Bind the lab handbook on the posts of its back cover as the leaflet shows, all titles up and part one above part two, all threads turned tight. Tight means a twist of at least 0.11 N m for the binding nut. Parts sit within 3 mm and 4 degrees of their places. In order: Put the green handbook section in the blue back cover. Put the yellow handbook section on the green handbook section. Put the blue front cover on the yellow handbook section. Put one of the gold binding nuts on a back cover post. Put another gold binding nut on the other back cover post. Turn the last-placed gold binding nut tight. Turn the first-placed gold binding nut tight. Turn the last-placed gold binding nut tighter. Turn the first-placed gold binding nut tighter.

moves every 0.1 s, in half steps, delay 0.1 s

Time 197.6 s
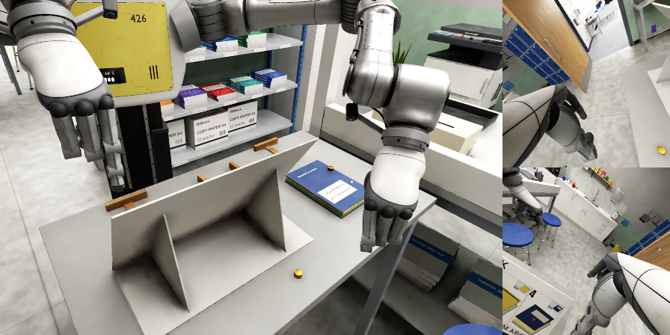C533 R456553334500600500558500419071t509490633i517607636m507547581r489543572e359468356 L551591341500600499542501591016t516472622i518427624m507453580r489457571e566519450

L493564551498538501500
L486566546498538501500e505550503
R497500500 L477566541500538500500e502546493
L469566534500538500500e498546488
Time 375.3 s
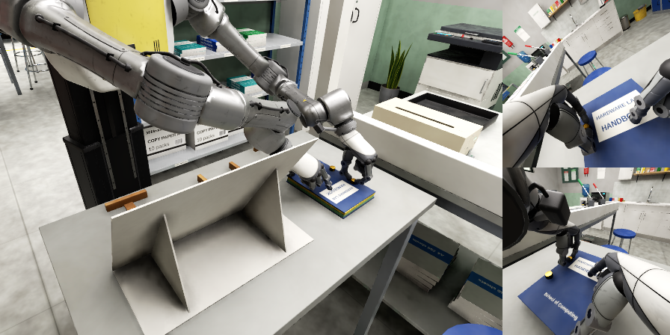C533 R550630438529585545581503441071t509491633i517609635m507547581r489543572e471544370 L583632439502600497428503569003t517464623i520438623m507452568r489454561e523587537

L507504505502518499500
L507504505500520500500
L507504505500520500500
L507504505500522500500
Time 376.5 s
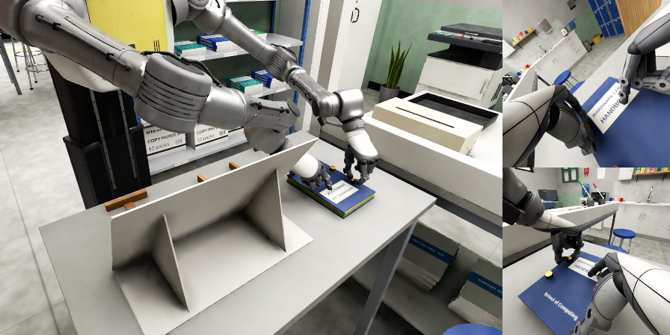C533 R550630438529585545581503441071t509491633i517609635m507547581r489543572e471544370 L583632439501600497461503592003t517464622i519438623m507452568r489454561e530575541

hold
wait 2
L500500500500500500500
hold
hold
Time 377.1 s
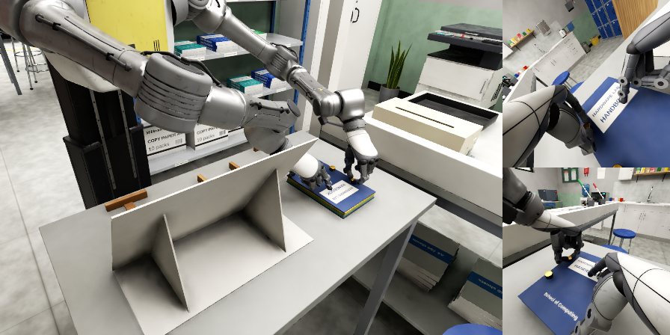C533 R550630438529585544581503441071t509491633i517609635m507547581r489543572e471544370 L583632440501600497462503592003t517464622i519437623m507452568r489454561e531575541

hold
hold
L499500498
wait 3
Lt502485494i502512494
Lt501496499i501503499
Lt500501500i500499500
hold
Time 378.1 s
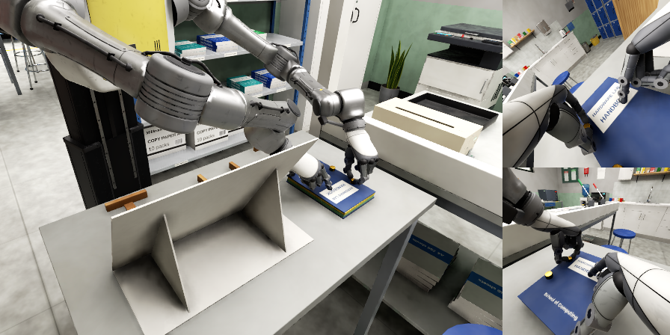C533 R550630438529585544581503441071t509491633i517609635m507547581r489543572e471544370 L583631440501600497462503593003t517464622i519437624m507452568r489454561e531575541

Lt500502500i500499500
Li500498500
Lt499504500i499496500
Lt499506500i499493500m500501505r500501504
Lt499504500m500501506r500502506
Lm500500506r500503507
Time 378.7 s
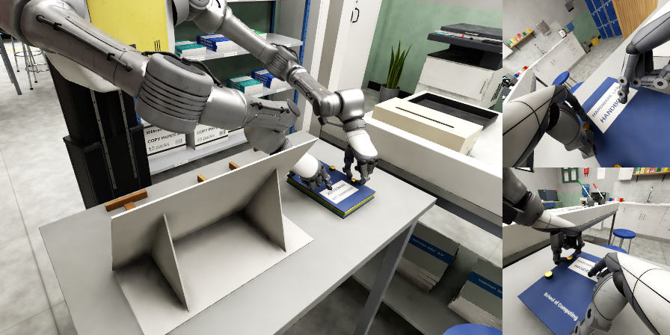C533 R550630438529585544581503441071t509491633i517609635m507547581r489543572e471544370 L583632439501600497462503593011t516469622i518431624m507452570r489455562e531575541

R493522501 Li500499500m500500507r500501506
Lm500500506r500500505
Lm500501505
Lm500500502
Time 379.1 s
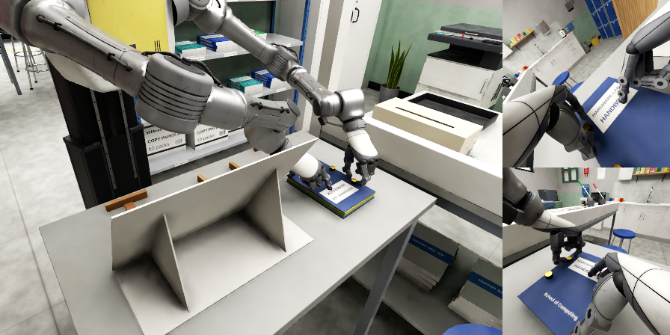C533 R550630438529585544581503441071t509491633i517609635m507547581r489543572e471544370 L583632439501600497462503593013t516470622i518429624m507453579r489456571e531575541

Lm500500501
hold
L500498500500498500500
L500500500502482499500
L503504500502458499500
L503504500500442500500
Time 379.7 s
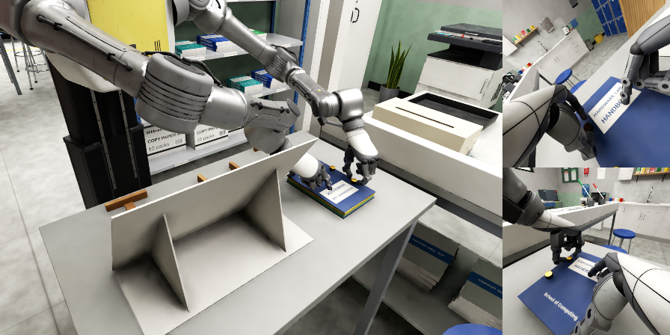C533 R550630438529585544581503441071t509491633i516609635m507547581r489543572e471544370 L583632440501600497455503589013t516470622i518429624m507453580r489456571e530576541

L500502500500438500500
L497500500502454499500
L499500498502478499500
Ri496488502
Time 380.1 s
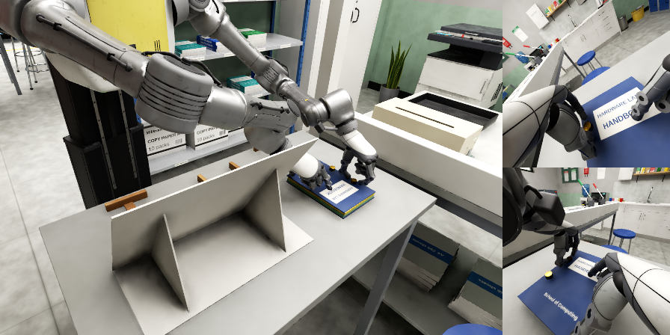C533 R550630438529585544581503441071t509491633i517609635m507547581r489543572e471544370 L583632440502600498426503567013t516470622i518429624m507453580r489456571e523586537

hold
L497500500
hold
hold
hold
Ri497489502
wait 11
Ri498489502
hold
hold
hold
hold
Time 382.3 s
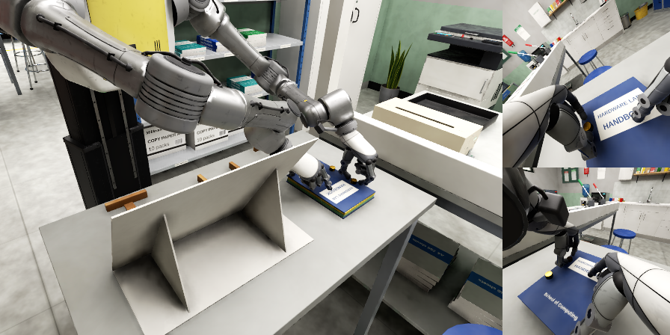C533 R550630438529585544581503441071t509491633i516609635m507547581r489543572e471544370 L583632440502600498426503567013t516470622i518429624m507453580r489456571e523587537

hold
hold
hold
hold
hold
hold
Ri497489502
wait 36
Lt500497500i500502500
L500500497t501495500i500505500
hold
Lt501495500i501505500
L500500500t500500499i501505500
Lt500501500i501505500
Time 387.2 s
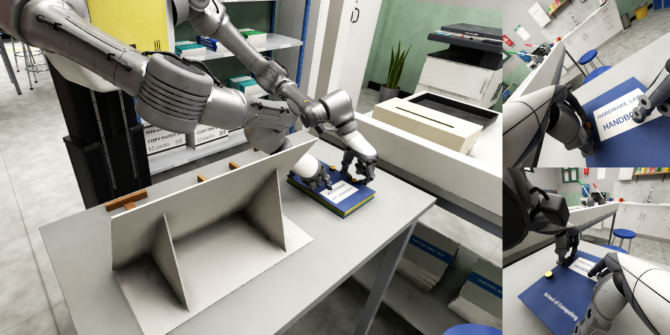C533 R550630438529585544581503441071t509491633i516609635m507547581r489543572e471544370 L584632440502600498426503567006t517466623i519434624m507453580r489456571e523587536

Lt500501500i500505500
Lt501493498i501505497
Lt502484495i502512493m500500497r500500497
Lt503476491i504519488
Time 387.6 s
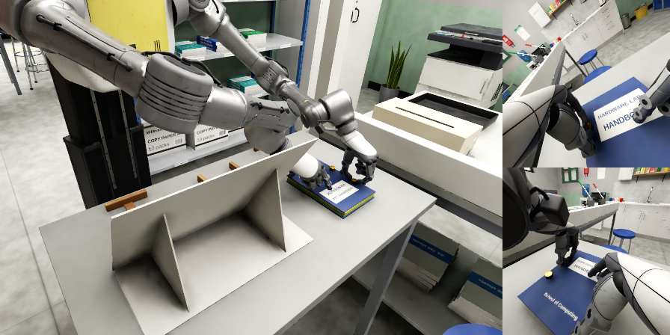C533 R550630438529585544581503441071t509491633i516609635m507547581r489543572e471544370 L584632440502600498426503567004t517466622i519438623m507453579r489456571e523587536

Lt502477491m500500496r500500497
Lt502477491m500500497r500500497
Lt502477491m500500497r500500497
Lt502477491m500500497r500500497
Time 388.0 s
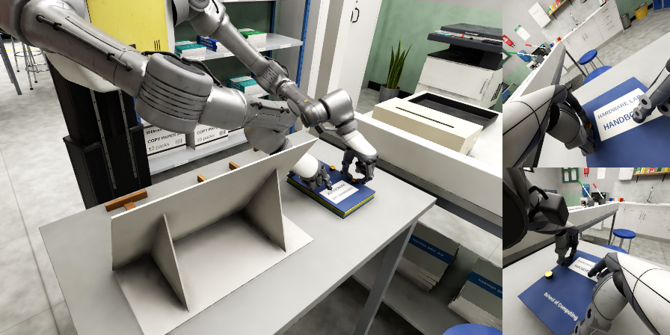C533 R550630438529585544581503441071t509491633i516609635m507547581r489543572e471544370 L584632440502600498426503567003t517465622i519438622m507453575r489456567e523587536

Lt502478491m500500497r500499497
Lt502478491m500500497r500499497
Lt502478491m500500497r500499497
Lt502478491m500500497r500499497
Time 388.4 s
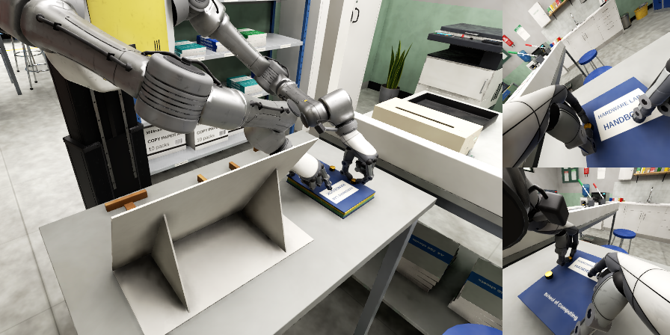C533 R550630438529585544581503441071t509491633i516609635m507547581r489543572e471544370 L584632440502600498426503567003t517465622i519438623m507453571r489455563e523587536

Lt502478490m500499497
Lt502478490r500499499
Lt502478490r500499499
Lt502477490
L499502498500502500500t502477490
L499502498500508500500t502477490i504518490
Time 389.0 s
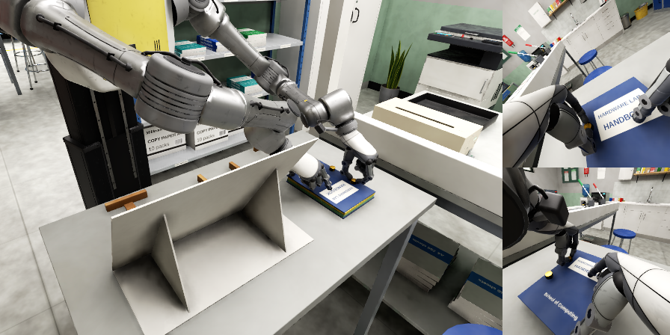C533 R550630438529585544581503441071t509491633i516609635m507547581r489543572e471544370 L584632440502600498426503567004t517465622i519438623m507452568r489454560e523587536

L499502498500514500500t502478490
L499502498500516500500t502478490
L499502498500516500500t502478490
L499502498500516500500t502478491
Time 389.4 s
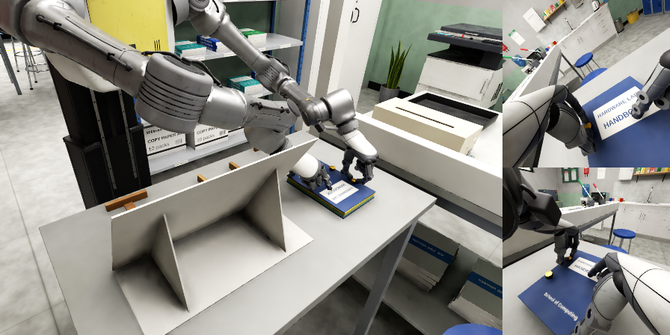C533 R550630438529585544581503441071t509491633i516609635m507547581r489543572e471544370 L584632440502600498431503572003t517465622i519438623m507452568r489454560e524585538

L499502498500516500500t502478491
L499502498500518500500t502478491
L500502497500518500500t502478491
L500502497500518500500t502479491
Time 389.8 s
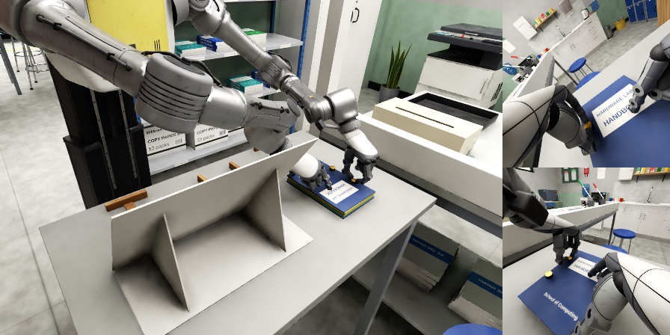C533 R550630438529585544581503441071t509491633i516609635m507547581r489543572e471544370 L584632440502600498440503580003t517464622i519438623m507452568r489454560e526582539

L499502498500516500500t502479491
L497504497500516500500t502479491
L497504497500514500500t502479491
L497504497500510500500t502479491
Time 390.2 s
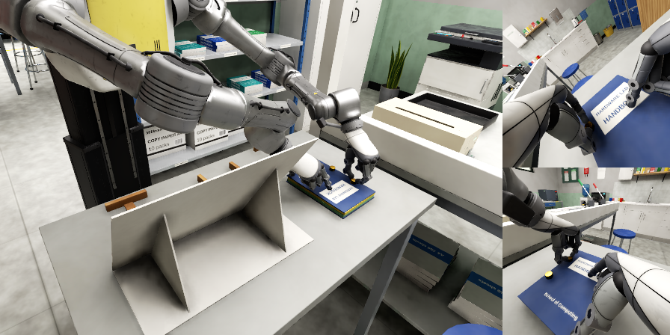C533 R550630438529585544581503441071t509491633i516609635m507547581r489543572e471544370 L584632440502600497449503586003t517464622i519438623m507452568r489454560e528578540

Lt502479491
Lt501479491
Lt501479491i504519489
Lt501479491
L499500498500500500500t501479491
Lt501479491
Lt501479491
Lt501479491
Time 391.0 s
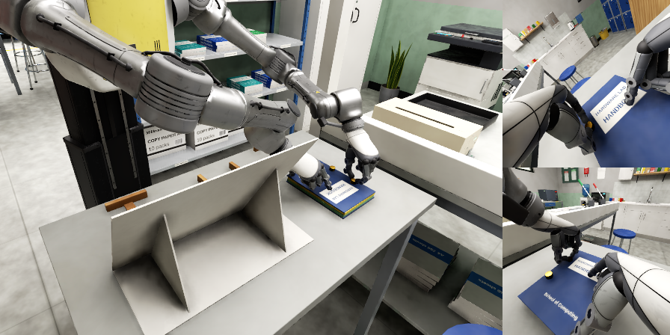C533 R550630438529585544581503441071t509491633i516609635m507547581r489543572e471544370 L584632440502600497452503588002t517463622i519438623m507452568r489454560e529577541

L499500498500500500500t501479491
Lt501479491
Lt501479491
Lt501479491
Lt501479491
Lt500488496i502511495
Lt500499500i500501500
Lt500501500i500499500
hold
Lt500501500i500498500
Lt500502500
Lt499505500i499495500
Lt499507500i499492500m500501505r500502505
